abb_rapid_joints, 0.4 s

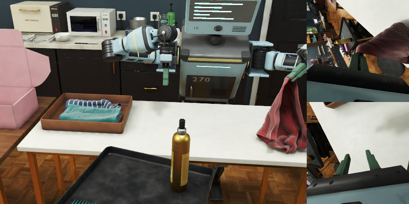R joints 143 52 -74 121 101 -104 -19, 458 -227 993, 27 0 -96, -96 1 -27, 45. L joints 134 53 -64 84 116 -74 51, 616 238 1095, 38 -72 -58, -6 61 -79, 3. Torso joints 267. Base. Camera 1687 -160 1477, -90 -9 -43, -10 99 1
T_ROB_R: MoveAbsJ [143.4,52.1,-74.0,120.9,100.5,-104.3,-19.2], vmax, fine, tool0;
T_ROB_R: g_MoveTo 44.7;
T_ROB_L: MoveAbsJ [133.7,52.8,-63.5,83.8,116.5,-74.3,51.1], vmax, fine, tool0;
T_ROB_L: g_MoveTo 2.8;
Set_torso [266.6];
Set_base [0.0,0.0,0.0];

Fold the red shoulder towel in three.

T_ROB_R: MoveAbsJ [143.4,52.2,-74.0,121.0,100.5,-104.2,-19.2], vmax, fine, tool0;
T_ROB_L: MoveAbsJ [141.5,48.3,-64.4,84.9,107.7,-75.3,60.7], vmax, fine, tool0;
T_ROB_L: g_MoveTo 3.3;
Set_base [-0.1,-0.2,0.0];
